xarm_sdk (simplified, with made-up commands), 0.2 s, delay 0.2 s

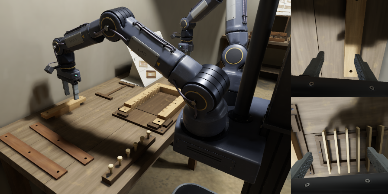R 373 -379 964, 0 0 -100, 0 -100 0, 110. L 654 218 909, 0 0 -100, 100 -9 0, 60. Base. Camera -97 773 1338, 48 -76 -44, -84 -55 2
right.set_servo_cartesian([373.3, -379.3, 964.1, -180.0, 0.1, 0.0])
right.set_gripper_position(850)
left.set_servo_cartesian([654.2, 218.3, 909.0, -179.8, 0.2, 84.6])
left.set_gripper_position(461)
base.move(0.0, 0.0, 0.0)

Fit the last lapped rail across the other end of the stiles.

right.set_servo_cartesian([373.6, -378.8, 964.2, -180.0, 0.1, 0.0])
left.set_servo_cartesian([685.9, 262.4, 892.9, -180.0, -0.1, 88.9])
base.move(0.0, 0.1, 0.0)
